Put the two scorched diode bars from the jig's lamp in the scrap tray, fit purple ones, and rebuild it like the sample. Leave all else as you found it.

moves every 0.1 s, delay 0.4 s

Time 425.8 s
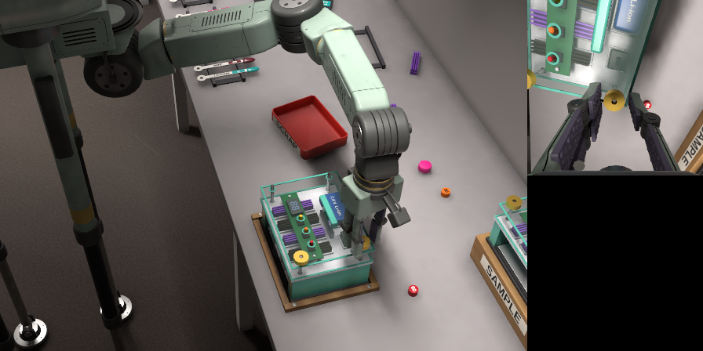C547 R541752452500600500592500540033e516702538

R500500500500554500500
R500500499500555500500
R499501499500553500500
R499500500500554500500
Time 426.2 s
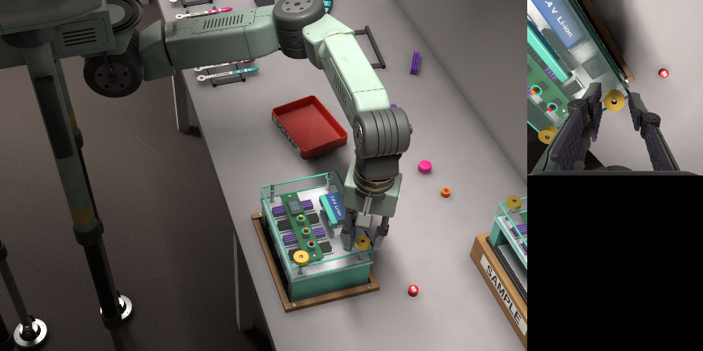C547 R541752451500600500593500462033e517706537

R500500500500554500500
R500500500500554500500e499494500
R500500500500554500500
R500499501500554499500
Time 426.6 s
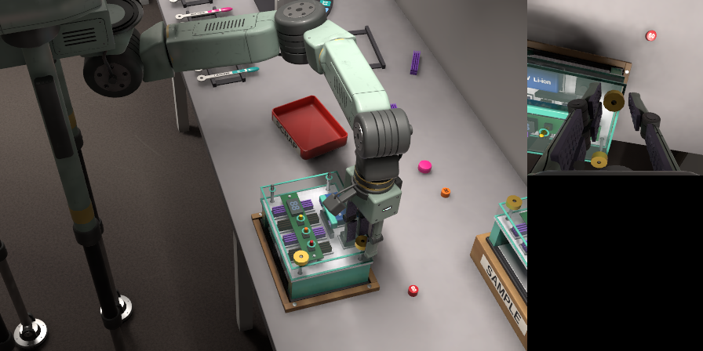C547 R541752451500600500537500407033e517708537

R499501500500543500500
R500500500500521500500
hold
hold
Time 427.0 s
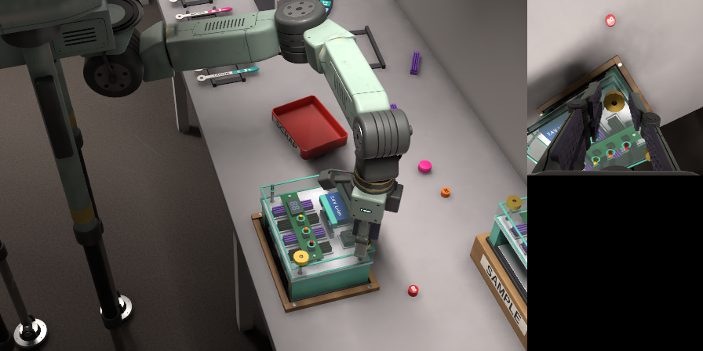C547 R541752451500600500460500408033e517707537

R500500500500499500484
hold
hold
hold
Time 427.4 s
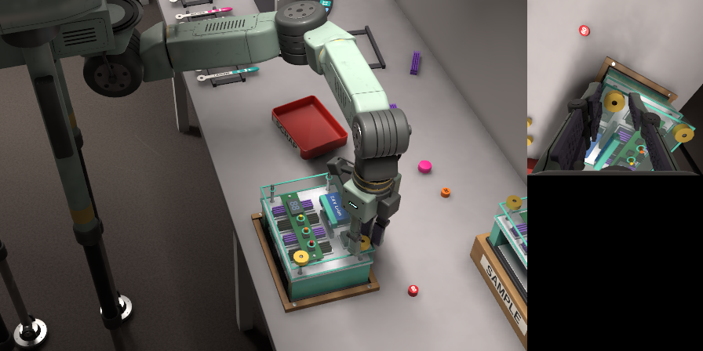C547 R541752451500600500428500431033e517708537

hold
hold
hold
R500500500500500500490
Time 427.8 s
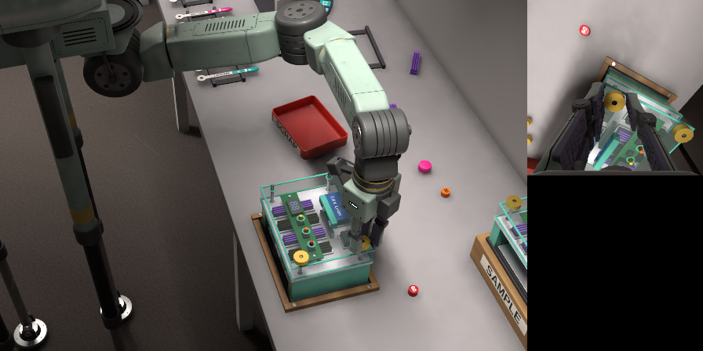C547 R541752451500600500429500430024e517708537

R500500500500488500500
R500500500500466500500
R500500500500450500500
R500500500500445500500
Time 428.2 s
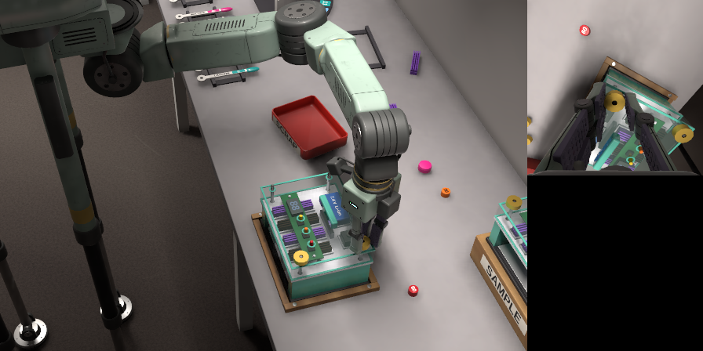C547 R541752451500600500429500430023e517708537

R500500500500444500500
R500500500500445500500
R500500500500443500500
R500500500500444500500
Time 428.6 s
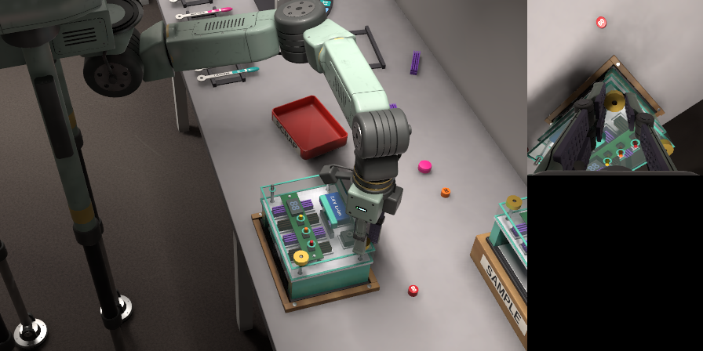C547 R541752451500600500464500407023e517707537

R500500500500443500500
R500500500500445500500
R500500500500444500500
R500500500500444500500
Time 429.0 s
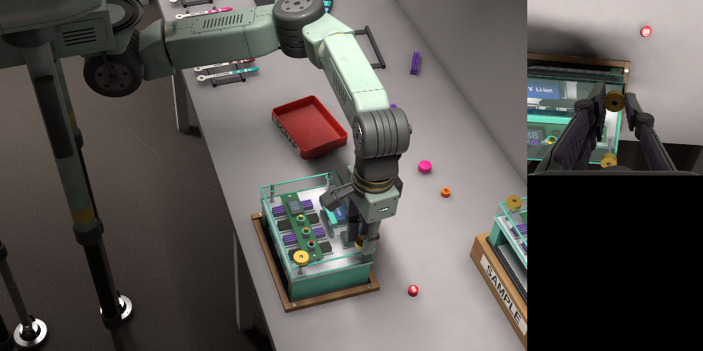C547 R541752451500600500544500410023e516704537

R500500500500444500500
R500500500500445500500
R500500500500443500500
R500499500500444500500
